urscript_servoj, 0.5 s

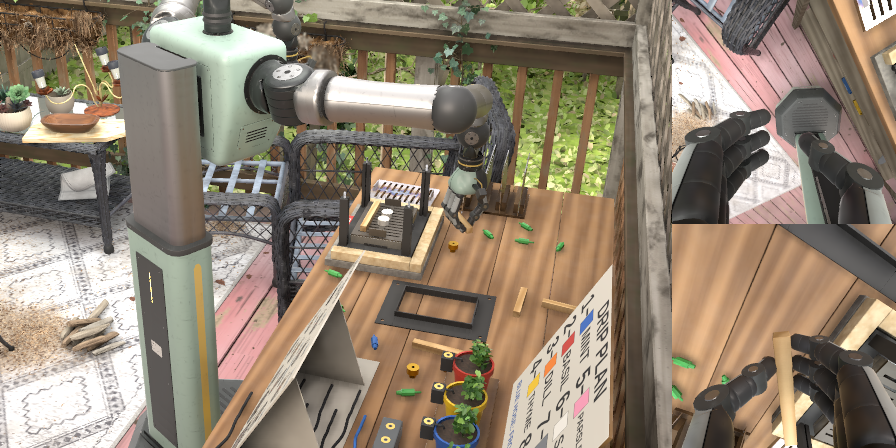R joints 106 70 -119 106 -74 1 -29, 459 -427 122, 1 0 -100, -90 44 -1, 11, tips 0 -15 144, 23 14 146, 0 14 147, -23 14 146. L joints 127 40 -117 132 -70 19 -99, 401 177 253, 0 0 -100, -13 -99 0, 28, tips 0 24 145, 23 -22 147, 0 -22 147, -23 -22 147. Torso joints 769. Base. Camera -1057 -1582 1113, 60 64 -47, 73 -68 2
servoj([1.8415, 1.2225, -2.0783, 1.8511, -1.2978, 0.0127, -0.5112]) # right
rq_move(232) # right
set_thumb([0.000, -0.015, 0.144]) # right
set_index([0.023, 0.014, 0.146]) # right
set_middle([0.000, 0.014, 0.147]) # right
set_ring([-0.023, 0.014, 0.146]) # right
servoj([2.2084, 0.7040, -2.0436, 2.3074, -1.2251, 0.3264, -1.7274]) # left
rq_move(199) # left
set_thumb([0.000, 0.024, 0.145]) # left
set_index([0.023, -0.022, 0.147]) # left
set_middle([0.000, -0.022, 0.147]) # left
set_ring([-0.023, -0.022, 0.147]) # left
set_torso([0.769])
set_base([0.000, 0.000, 0.0000])

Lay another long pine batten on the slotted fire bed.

servoj([1.9007, 1.1334, -2.1230, 1.9478, -1.2891, 0.0364, -1.0025]) # right
rq_move(255) # right
set_thumb([0.000, -0.005, 0.140]) # right
set_index([0.023, 0.009, 0.144]) # right
set_middle([0.000, 0.007, 0.144]) # right
set_ring([-0.023, 0.009, 0.144]) # right
servoj([2.2177, 0.7061, -2.0386, 2.3086, -1.2292, 0.3379, -1.7272]) # left
rq_move(198) # left
set_torso([0.765])
set_base([0.000, 0.000, 0.0001])
